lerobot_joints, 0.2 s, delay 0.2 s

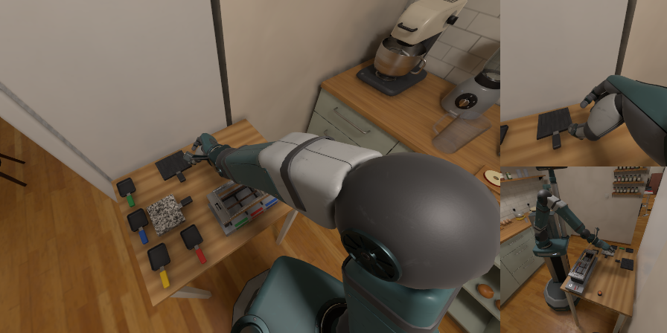R joints -70 20 118 -14 54, 232 585 177, -30 61 -73, 86 50 6, 23, tips 15 20 124, 16 73 125, 6 44 74. Torso joints 639. Base. Head 33 56. Camera 0 212 698, 47 30 -83, 54 -84 0
{"j1.pos": -70.2, "j2.pos": 19.8, "j3.pos": 117.6, "j4.pos": -14.2, "j5.pos": 53.8, "grip.pos": 24, "thumb_x.pos": 14.9, "thumb_y.pos": 20.2, "thumb_z.pos": 124.3, "index_x.pos": 15.6, "index_y.pos": 73.2, "index_z.pos": 125.1, "middle_x.pos": 5.9, "middle_y.pos": 43.6, "middle_z.pos": 74.0, "t1.pos": 638.6, "forward.pos": 0.0, "left.pos": 0.0, "turn_left.pos": 0.0, "pan.pos": 32.9, "tilt.pos": 56.1}

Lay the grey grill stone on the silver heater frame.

{"j1.pos": -70.3, "j2.pos": 19.8, "j3.pos": 117.7, "j4.pos": -14.3, "j5.pos": 53.8, "grip.pos": 24, "thumb_x.pos": 15.1, "thumb_y.pos": 19.9, "thumb_z.pos": 124.3, "index_x.pos": 15.5, "index_y.pos": 73.3, "index_z.pos": 125.1, "middle_x.pos": 5.8, "middle_y.pos": 43.5, "middle_z.pos": 73.9, "t1.pos": 638.6, "forward.pos": 48.6, "left.pos": 2.5, "turn_left.pos": 5.9, "pan.pos": 32.9, "tilt.pos": 56.1}
